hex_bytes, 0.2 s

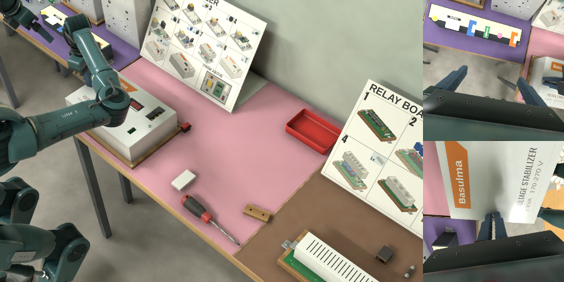R -374 1127 1211, 1 100 0, -42 0 -91, 8. L -542 1031 1338, 29 90 31, 74 -1 -67, 110. Base. Camera 1214, 0 76 65, 100 0 0

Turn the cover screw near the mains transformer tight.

8038098007F880580BD1B800800800800800800000800800800
